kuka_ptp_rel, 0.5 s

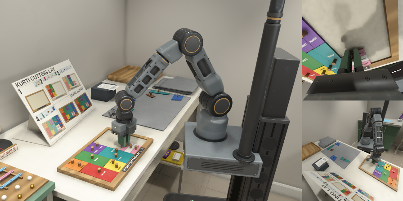R joints -24 25 114 0 41 -121, 439 166 37, 0 0 -100, -58 -82 0, 10. Torso joints 424. Base. Camera 255 1140 651, 7 -92 -39, -99 -10 5

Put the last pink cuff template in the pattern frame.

PTP_REL {A1 0.01, A2 -0.02, A3 0.06, A4 0.00, A5 -0.08, A6 -0.02}
GRIP(25.0)
